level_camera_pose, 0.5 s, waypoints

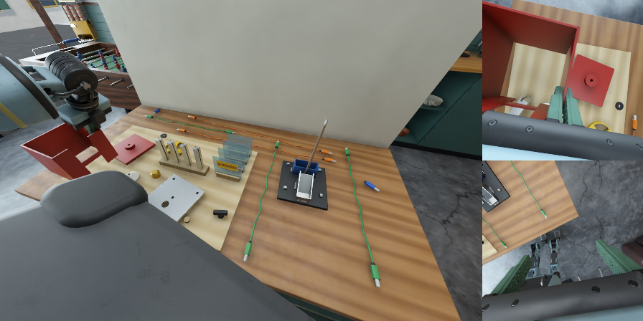R 393 114 17, -1 100 0, 85 1 -53, 110. L -469 336 463, -39 91 17, 38 -1 92, 4. Base. Head 32 45. Camera 520, 0 71 71, 100 0 0
R598528254499600500585501447110 L383584366461591517538499592004 B500500500 E500500

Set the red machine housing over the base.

R599529254499600500585501447110 L429559369468590528568501574000
